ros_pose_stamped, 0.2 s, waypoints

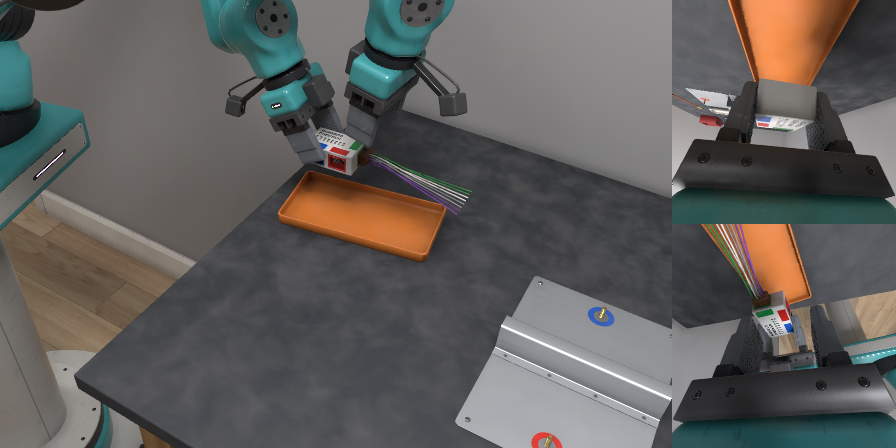R 703 116 199, -18 5 -98, -26 -97 0, 50. L 618 160 117, 50 -7 -86, 15 99 1, 50. Camera 888 -631 689, -22 72 -66, 95 32 3
right_pose: {position: {x: 0.7026, y: 0.1155, z: 0.1990}, orientation: {x: -0.987, y: 0.129, z: 0.090, w: 0.012}}
right_gripper: {position: 0.0504}
left_pose: {position: {x: 0.6184, y: 0.1597, z: 0.1170}, orientation: {x: 0.074, y: 0.962, z: -0.016, w: 0.261}}
left_gripper: {position: 0.0503}

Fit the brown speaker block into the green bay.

right_pose: {position: {x: 0.6947, y: 0.0997, z: 0.2070}, orientation: {x: -0.987, y: 0.129, z: 0.091, w: 0.012}}
left_pose: {position: {x: 0.6185, y: 0.1579, z: 0.0821}, orientation: {x: 0.035, y: 0.965, z: -0.009, w: 0.259}}
left_gripper: {position: 0.0403}
